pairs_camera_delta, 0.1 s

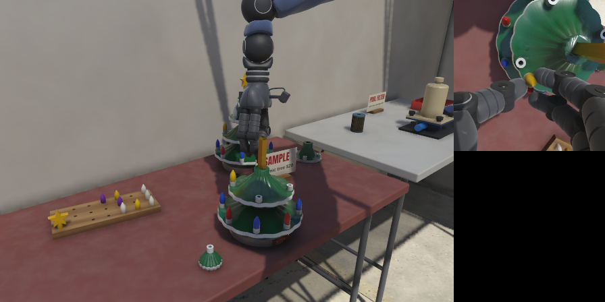R 76 -2 914, -1 98 19, -50 16 -85, 3, tips 0 -14 175, 15 15 178, -15 10 176. Base. Camera 1268, 0 -93 -37

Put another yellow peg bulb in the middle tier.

position x=+16 y=+7 z=+2 rotation rx=-0.1 ry=+0.1 rz=-0.5 grip=-3 thumb thumb_x=+0 thumb_y=+5 thumb_z=-2 index index_x=+0 index_y=-7 index_z=-2 middle middle_x=+0 middle_y=+1 middle_z=+0 | base forward=+0 left=+0 turn_left=+0.0
